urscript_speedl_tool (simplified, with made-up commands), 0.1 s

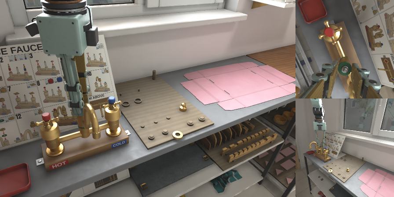R -166 353 485, 0 100 0, 2 0 100, 32. Camera 1303, 3 56 83, 100 -5 0

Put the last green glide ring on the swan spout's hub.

speedl(in_tool([0.000, 0.000, 0.000, 0.00, 0.00, 0.00]), a=5)
rq_move(187)
